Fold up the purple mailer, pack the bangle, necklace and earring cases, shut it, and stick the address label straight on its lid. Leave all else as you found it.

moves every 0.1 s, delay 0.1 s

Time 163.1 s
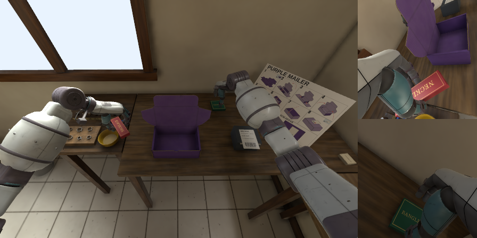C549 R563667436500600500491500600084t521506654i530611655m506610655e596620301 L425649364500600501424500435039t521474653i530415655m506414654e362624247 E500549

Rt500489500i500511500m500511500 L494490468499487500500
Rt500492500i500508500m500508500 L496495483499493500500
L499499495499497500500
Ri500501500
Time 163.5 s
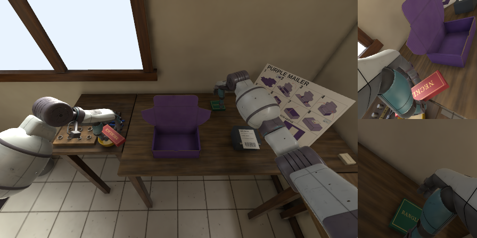C549 R563667436500600500491500600111t521492654i530624655m506623655e596621301 L423645353500600501436501423039t521474653i530415655m506414654e358623237 E500549

L500500501
hold
Lt502482496m500507498
hold
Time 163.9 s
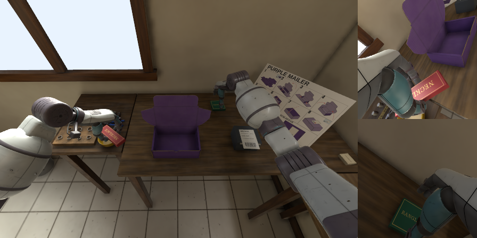C549 R563667436500600500491500600112t521492654i530624655m506624655e596620301 L423645353500600500436500423039t521474653i530415655m506414654e358623237 E500549

hold
hold
hold
hold
hold
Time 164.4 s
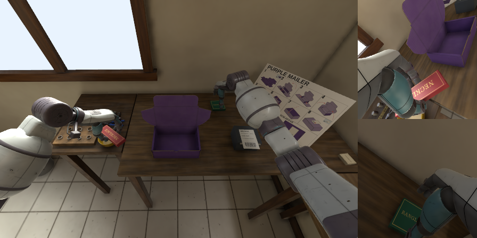C549 R563667436500600500491500600112t521492654i530624655m506624655e596620301 L423645353500600500436500423039t521474653i530415655m506414654e358623238 E500549

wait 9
R500506499500501500500t500502500i500497500m500497500
R500513498500502500500t500503500i500496500
R500518498t500502500i500499500m500501500
R500516499500501500500t500503501i500498501m500499500
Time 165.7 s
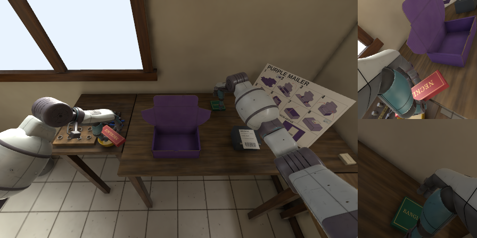C549 R563671436500600500493500600106t521495654i530621655m506622655e595622300 L423645353500600500436500423039t521474653i530415655m506414654e358623238 E500549

R501514499t500499500i500500499
R500514499t500501500i500499500m500499500
R500513500t500508501i500496501m500498500
R500512500t500516502i500491502m500496500
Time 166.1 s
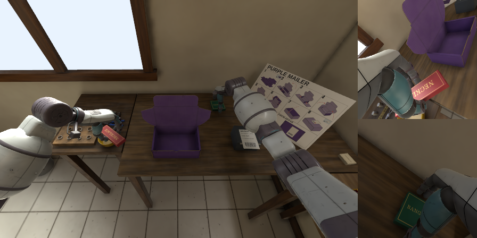C549 R563677436500600500494500600103t522497654i530620655m506621655e594623299 L423645353500600500436500423039t521474653i530415655m506414654e358623238 E500549

Rt500516501i500490501m500495500
R500503500
Rt500501499i500500499m500499500
Rt500496499i500503499
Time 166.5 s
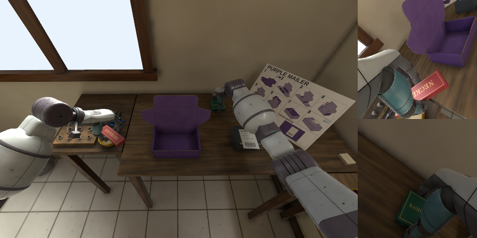C549 R563678436500600500494500600086t521508655i530612656m506617655e594623300 L423645354500600500436500423039t521474653i530415655m506414654e358623238 E500549

Rt500490499i500506499m500501500
R500502500t500497499i500501499m500499500
R500501500t500506500i500495500m500497500
R501500500t501517500i500489500m500494500
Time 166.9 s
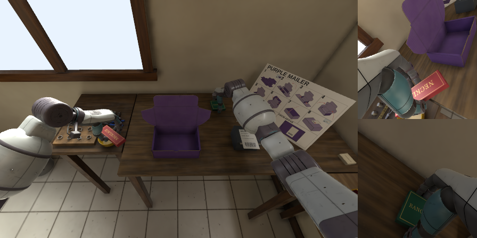C549 R563678436500600501494499600091t521503654i530613655m506616654e594624299 L423645353500600500436500423039t521474653i530415655m506414654e358623238 E500549

Rt501517500i500490501m500493500
Rt501515499i500490500m500493500
R500500501t500515499i500489500m500494500
Ri500488500m500494500
Rt500515499i500487500m500493500
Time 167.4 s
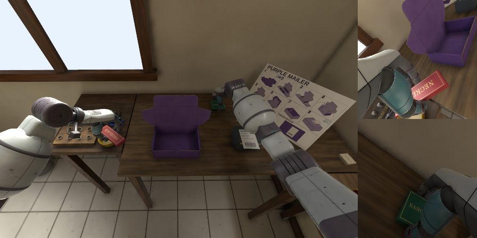C549 R563678436500600500494500600079t521510654i530609655m506610654e594623299 L423645353500600500436500423039t521474653i530415655m506414654e358623237 E500549

Rt501516499
hold
R500499499 Lt503483497
R500497500
R500494500
R500490500
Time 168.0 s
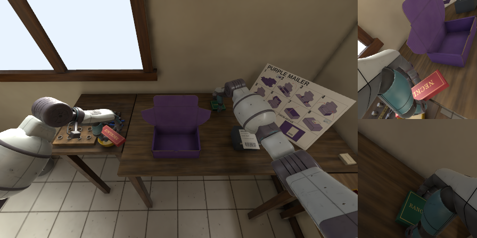C549 R563678436500600500494500600079t521510654i530608655m506609655e594623299 L423645353500600500436500423039t522474653i530415655m506415654e358623237 E500549

R500486500
R500483500
R500480500
R500481500 Lt500482496
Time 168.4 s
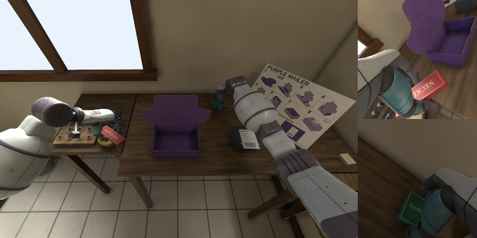C549 R563673436500600500494500600079t521510654i530608655m506609655e595622300 L423645353500600500436500423039t522474653i530415655m506415654e358623238 E500549

R500485500
hold
hold
hold
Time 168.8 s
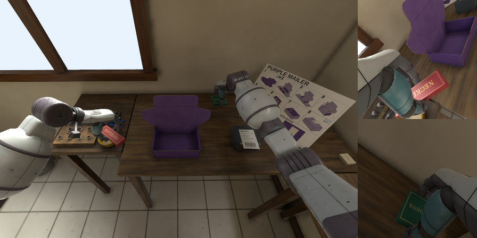C549 R563667436500600500494500600079t521510654i530608655m506609655e596621300 L423645353500600500436500423039t522474653i530415655m506415654e358623238 E500549

hold
R499495486500496500500
R498489470500491500500
R498484454500487500500
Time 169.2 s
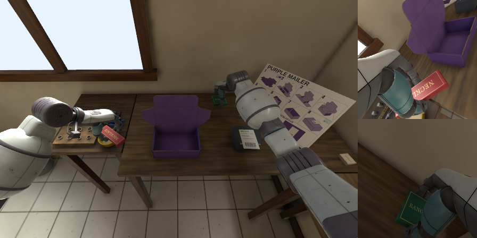C549 R562666432500600500490500600079t521510654i530608655m506609655e600623296 L423645353500600500436500423039t522474653i530415655m506415654e358623237 E500549

R497481447500484500500e539505466
R497480443499483501500e541501465
R496480442499482501500
R496479442499482501500
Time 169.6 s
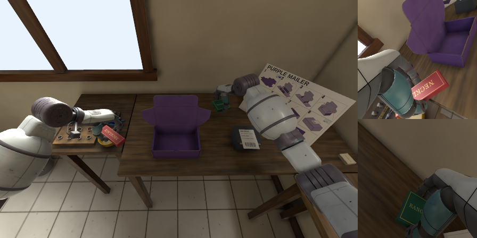C549 R561659412500600501469499595079t521510654i530608655m506609655e615624282 L423645353500600500436500423039t522474653i530415655m506415654e358623238 E500549

R496480441499481500500
R496479440498482500500
R496479440498482501500
R496479441498482501500
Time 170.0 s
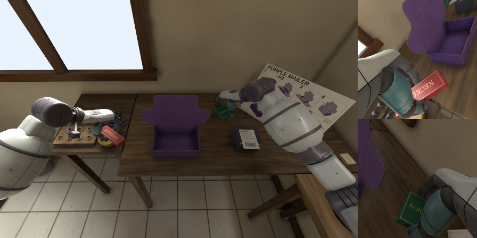C549 R559650388501600501447499585079t521510654i530608655m506609655e629621269 L423645353500600500436500423039t522474653i530415655m506415654e358623237 E500549

R496480441499481501500
R492480442499481501500
R487482443498480500500
R472488452498478500500
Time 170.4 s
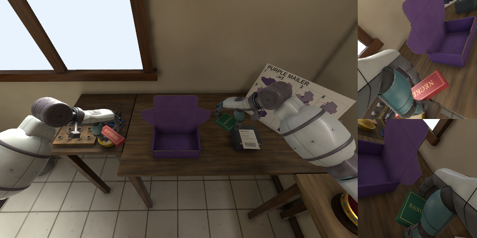C549 R556642364500600502427499568079t521510654i530608655m506609655e640615258 L423645353500600500436500423039t522474653i530415655m506415654e358623237 E500549

R457494464498476500500
R445504481498477501500
R440508495499479501500
R438512503499481500500
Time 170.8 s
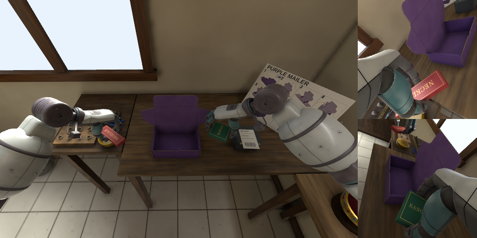C549 R539641352500600501410500543079t521510654i530608655m506609655e634618265 L423645353500600500436500423039t522474653i530415655m506415654e358623238 E500549

R438512504499482500500
R438512504500482500500t502516499i499488499
R439513504500482501500
R442516505500483501500
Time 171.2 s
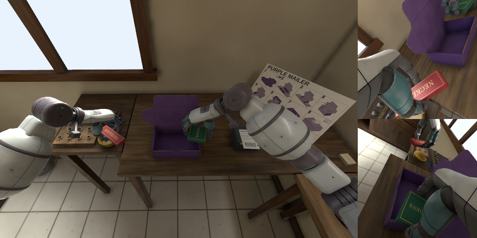C549 R515646354501600500402501518079t522509653i530608655m506609655e616624281 L423645353500600500436500423039t522474653i530415655m506415654e358623238 E500549

R449523505500485500500
R465532505500490500500
R482538505500495500500
R495542505
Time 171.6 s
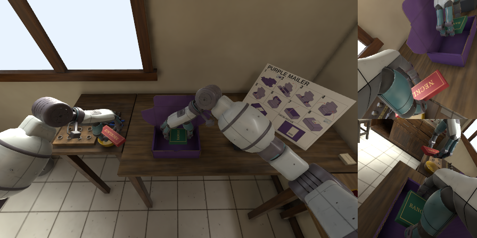C549 R497657356501600499400501500079t522509653i530608655m506609655e603628288 L423645353500600500436500423039t522474653i530415655m506415654e359623237 E500549

R500540504501500501500
R501535503
R500528502
R500521501
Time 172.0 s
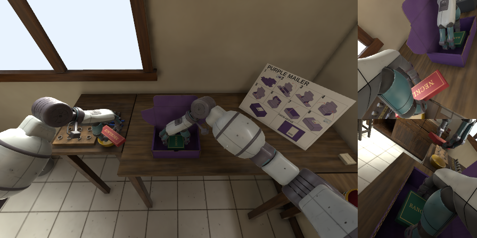C549 R496672357500600500400500499079t522509653i530608655m506609655e601632285 L423645353500600500436500423039t522474653i530415655m506415654e358623237 E500549

R500517500
R501511499
R500504500 Lt500483497i500511497
Rt500517499m501496499
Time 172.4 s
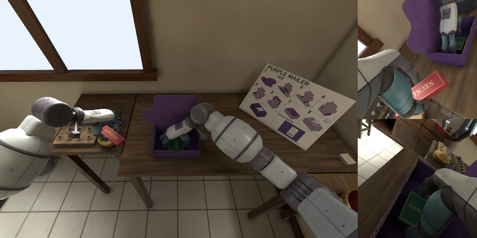C549 R496678358500600500400500499078t522509653i530608654m506609654e600633283 L423645353500600500436500423039t522474653i530415655m506415654e358623238 E500549

hold
hold
Rt500508500i500494500m500498500
Rt501500500i500499500m499500500
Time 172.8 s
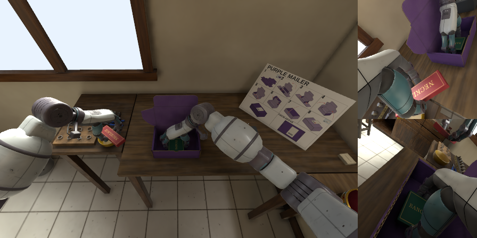C549 R496678358500600500400500500079t522509653i530608654m506609654e600633283 L423645353500600500436500423039t521474653i530415654m506415654e358623238 E500549

Rt500499500i500501500
Rm500501500
Rt500500501i500501500
Rt500499500i500501500m500502500
Rt500495500i500505500m500506501
Rt500491499i500510500m500510500
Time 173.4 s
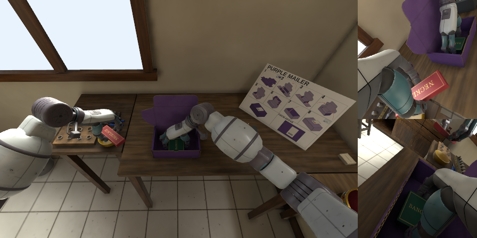C549 R496678358500600500400500499083t522506654i530610654m506610654e600633283 L423645353500600500436500423039t521474653i530415654m506415654e358623238 E500549

Rt500490500i500511500m500512501
Rt500495500i500505500m500511501
Rt500499500i500499500m500509501
hold
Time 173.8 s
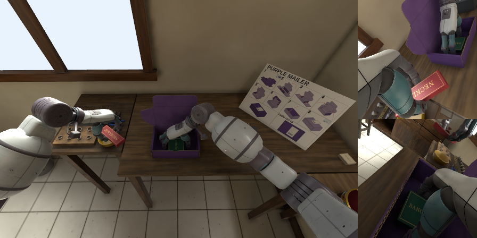C549 R496678358499600500400499500102t522497653i530620654m506619654e600633283 L423645353500600500436500423039t521474653i530415654m506415654e358623238 E500549

Rt499501500
R500501500
R500495500m500503500 L508501501500498500500
R500485499m500501500 L522502501500494500500e515514506
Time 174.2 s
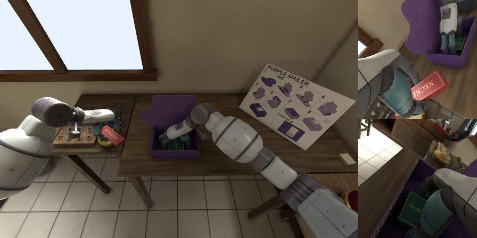C549 R496678358499600500400499500102t521498653i530618654m506622655e601633283 L423645353500600500436500423039t521474653i530415654m506415654e358623238 E500549

R500470498m500497500e501495506 L538502502500490500500e525523511
R500458496m500494500 L551502503500487500500e534529516
R506451493500501500500 L557504503500485500500e542532520
R515445492500502500500 L560504503500484500500t502482496m500506498
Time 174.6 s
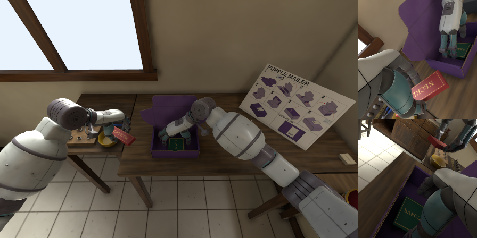C549 R496665356500600500400500500100t521498653i530618654m506620655e603630286 L439646354500600500448500414039t521474653i530415654m506415654e371634244 E500549

R533451491500505499500 L561504503500483500500
R551465489500509499500 L562503503500483500500
R565480489500512499500 L562504503500484500500
R570486489500512500500 L562504502501484501500
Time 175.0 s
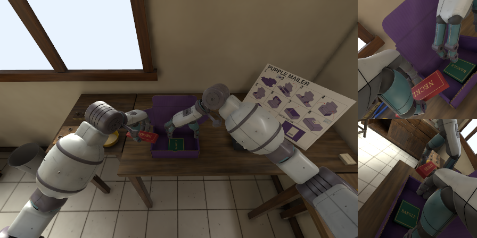C549 R511648352501600501400501509099t521498653i530618654m506618655e619624279 L463648355501600499470500405039t521474653i530415654m506415654e394646252 E500549

R571487490501513499500 L561504503501484501500
R570488490501514499500 L560505503500484500500
R570490490501515498500 L553512504500486500500
R570494490501516498500 L542525504500489501500
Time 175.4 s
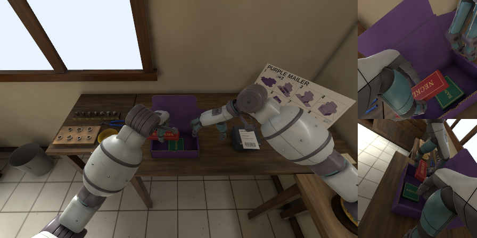C549 R535643349502600503403501525099t521498653i530618654m506618655e634617266 L484650357501600500489500401039t521474653i530415654m506415654e412652258 E500549

R570497490501518498500 L526535505500493501500
R570498490502519498500e541462446 L512539506
R568499490502520498500 L502536505
R564500490502519498500 L498530503
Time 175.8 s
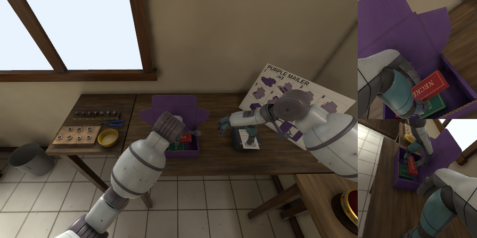C549 R567641344505600504414503550099t521498653i530618654m506618655e656598240 L496663359500600499501499400039t521474653i530415654m506415654e424655256 E500549

R558500492501517498500 L498521501
R547501494501513498500 L499515501
R536501496501511499500 L500510500
R530501496501509499500e513462484 L499508500
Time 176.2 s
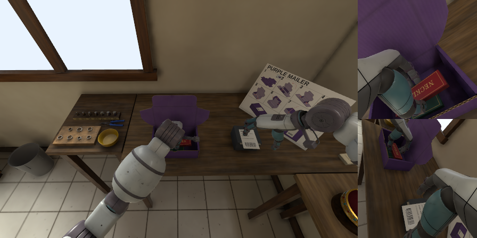C549 R589641341508600504427503568099t521498653i530618654m506618655e665580227 L496671360500600500500500400039t521474653i530415654m506415654e423656253 E500549

R530500496501509499500e513454488 L499508500
R529500496501508499500e510460489 L499507500
R526500496501508499500e503486485
R525501496501508499500e496515478
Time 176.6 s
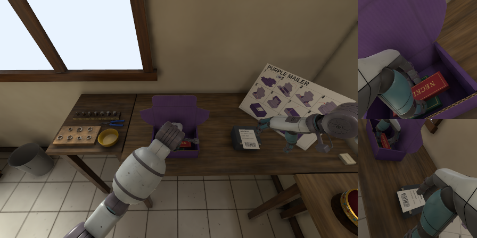C549 R601641340510599505436503576099t521498653i530618654m506618655e669567222 L496674360500600500500500400039t522474653i530415654m506415654e423656252 E500549

R526501496500508499500e493528475
R526500496500507499500e493525477
R528500497501508498500
R543500495501513498500
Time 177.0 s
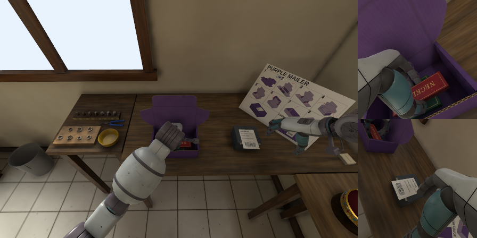C549 R611641338511599504444503583099t521498653i530618654m506618655e666577212 L496673360500600500500500400039t522474653i530415654m506415654e423656252 E500549

R559500492502518498500
R570501490502520498500 L500502500
R571501490502519498500
R571502494501517498500
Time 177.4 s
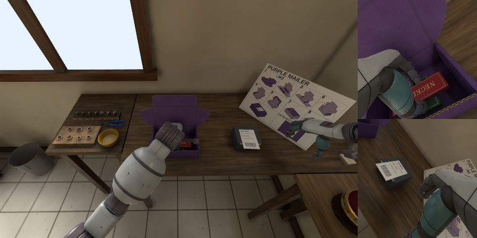C549 R634641335513599504465501594099t521498653i530618654m506618655e660588198 L496673360500600500500500400039t522474653i530415654m506415654e423656253 E500549

R570504497501515497500e494507488
R570506500501511498500e499499495
R570508502501508498500e502496502
R571509505500505498500e504496509
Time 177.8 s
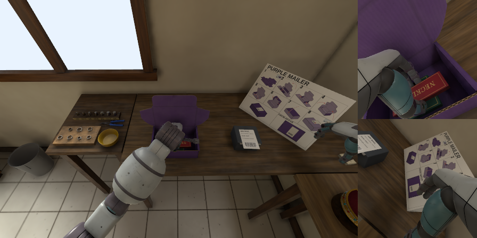C549 R663643334515599503483500599099t521498653i530618654m506618655e659589194 L496674360500600500500500400039t522474653i530415654m506415654e423656252 E500549

R570511506500504499500e505495514
R568516508500503499500e507493519
R565522509e507493523
R557530510500501499500e506496526
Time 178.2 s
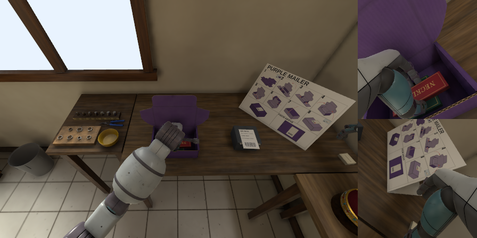C549 R687647336516599502488500599099t521498653i530618654m506618655e661587199 L496674360500600500500500400039t522474653i530415654m506415654e423656253 E500549

R549531511501501499500
R537531509
R526524508
R513514505
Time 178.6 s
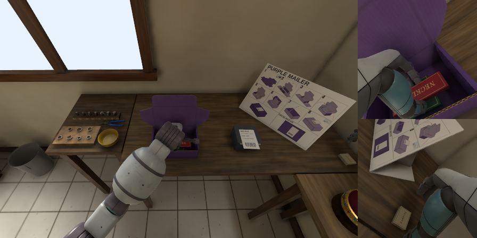C549 R708659339516599501490500599099t521498653i530618654m506618655e663587210 L496673360500600500500500400039t522474653i530415654m506415654e423656252 E500549

R504506502
R500500501
hold
hold
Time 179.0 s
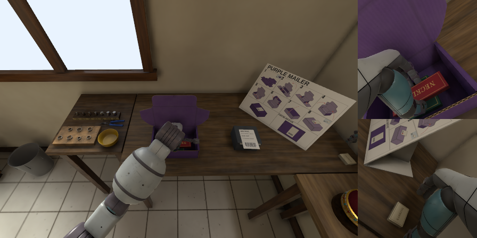C549 R711662340517599502490500599099t521498653i530618654m506618655e663588213 L496673360500600500500500400039t522474653i530415654m506415654e423656252 E500549

hold
hold
R500500501
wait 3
R496508500t500501500i500498500m500499500 Lt501487498i499508498m500504499
R492517499t500505500i500494500m500495500 Lt500496500i500503500m500501500
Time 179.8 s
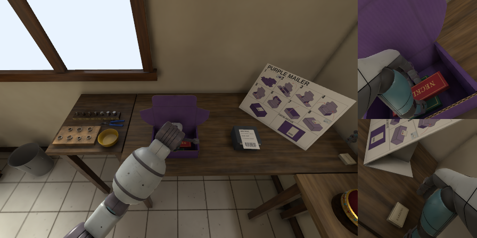C549 R711662340517599502490500599099t521498653i530618654m506618655e662588213 L496673360500600500500500400039t522474653i530415654m506415654e423656252 E500549

R490524498t500508500i500491500m500492500 Lt500501500i500499500m500499500
R491523498t500510500i500494500m500490500 L500500500
R493522498t500504500i500494500m500495500 L500491499t500501500i500499500m500499500
R496520499t500504500m500496500 L500480498i500499500m500499500e499497507
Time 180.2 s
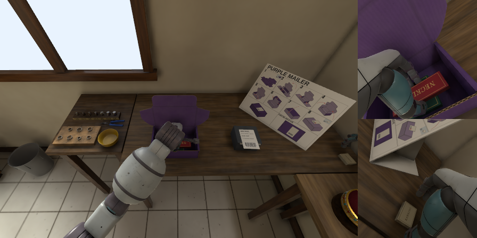C549 R708671339517599502490500599082t521507653i530609654m506609655e660593212 L496673359500600500500500400043t521476653i530413655m506413654e423656252 E500549

R499517500m500499500 L500465497t500502500i500497500m500497500e500495512
R500516500t500508500i500494500m500497499 L498457494500501500500t500506500i500491500m500492500e499494514
R500511500t500501500i500499500m500499500 L489456491501508500500i500491500m500491500e485493512
Ri500501500 L479461491502517501500t500503500
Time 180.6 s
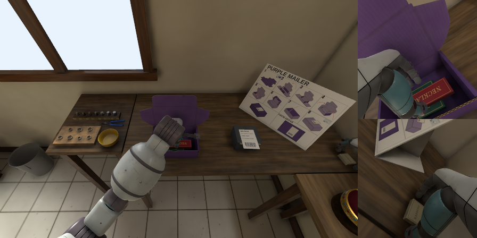C549 R707678340517599502490500599073t521512653i530604654m506606654e659597214 L496659358500600501499501400052t521480653i530407655m506408654e422654258 E500549

L470475492503524502500
Ri500503500 L467486494504527502500
R500503500 L466494496504527502500
Ri501503501 L466495496504527501500
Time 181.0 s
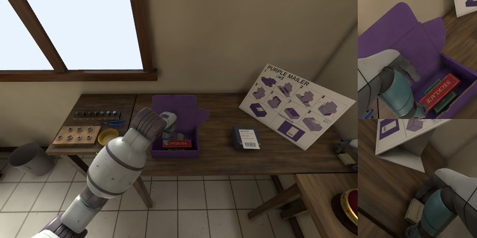C549 R707678340517599503490499599075t521510653i529605654m506606655e659597214 L484650355498600506467505406058t521482653i530403655m506403654e400647257 E500549

L466495496503528501500
L466496495503528501500
Ri501504500 L466496496504528501500
L466496496504527501500
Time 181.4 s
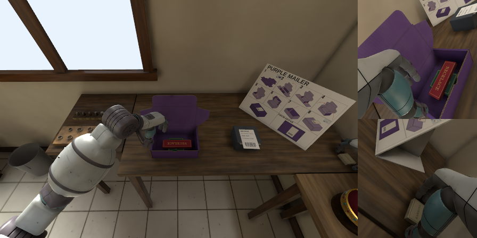C549 R707678340517599503490499599075t521510653i529605655m506606655e659597214 L471647354499599512434509425058t521481653i530403655m506403654e376635253 E500549

L465496497504527501500
Ri501504500 L466496498503528501500
L467496500503528501500e467465500
L470494503504527501500e477471504
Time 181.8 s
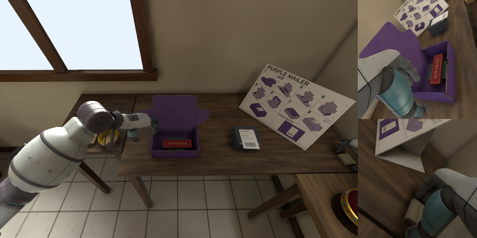C549 R707678340517599503490499599076t521510653i530606655m506606655e659597214 L458645352503598518411510456058t521481653i530403655m506403654e359619252 E500549

Ri501503499 L473494507504527501500e485478509
L475494511504527502500
L478494515503528502500
L481493518503528502500
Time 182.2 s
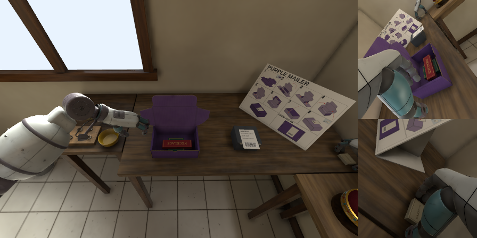C549 R707678340517599503490499599077t521510653i530608654m506606655e659597214 L447643355508597522401510493058t521481653i530403655m506403654e355612257 E500549

Ri501501500 L484493523504528502500
L486493526504527502500
Ri501501501 L489492529504527502500
Ri501500501 L491491531504527503500
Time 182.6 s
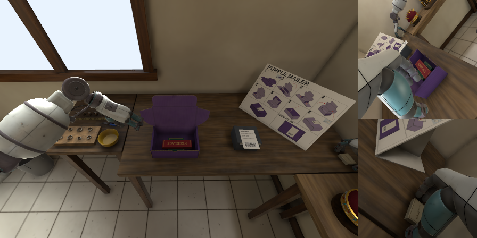C549 R707678340517599503490499599077t521510653i530608654m506606655e659597214 L441640364515596523405507531058t521481653i530403655m506403654e360610270 E500549

L493492531503526503500
L494493529503523503500
L496494524503518502500
L497495518502514502500
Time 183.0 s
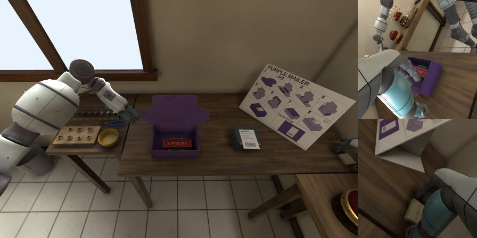C549 R707678340517599503490499599076t521510653i530607655m506606655e659597213 L438636375521595522421503562058t521481653i530403655m506403654e368606286 E500549

Ri500501500 L498497510501508501500
hold
L500501500500500501500
hold
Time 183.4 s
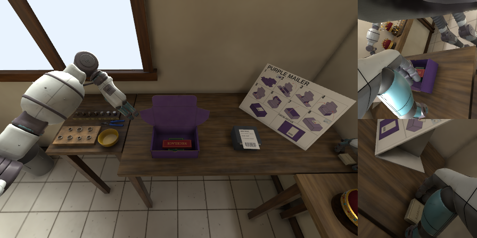C549 R707678340517599503490499599076t521510653i530607655m506606655e659597213 L438635378522595521428501569058t521481653i530403655m506403654e370605290 E500549

Ri500499500
hold
L501500501
L501500502
hold
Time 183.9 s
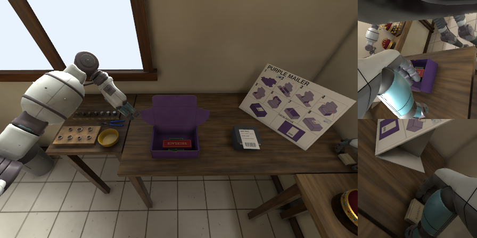C549 R707678340517599503490499599076t521510653i530607655m506606655e659597213 L438635378521595521428501569058t521481653i530403655m506403654e370605290 E500549

hold
hold
R501502499t500503500i500496500m500496500 Lt500495500i499503500m500503500
R501501499t500505500i500495500m500495500 Lt500493500i499505500m500504500
R501500499m500495500 Lm500504500
